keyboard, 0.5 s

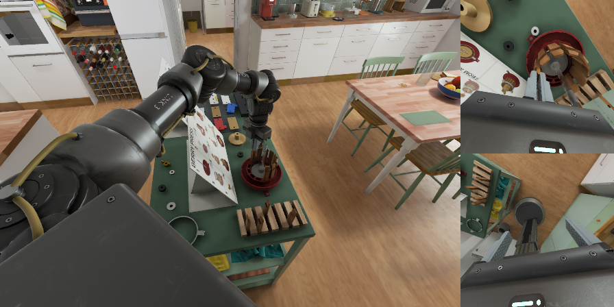R 338 242 -2, 0 100 0, 78 0 -62, 110. L 102 587 597, 0 100 1, 65 1 -76, 5. Base. Head 38 46. Camera 737, 0 72 69, 100 0 0

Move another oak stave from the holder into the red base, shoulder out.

L> f15 w1 x5
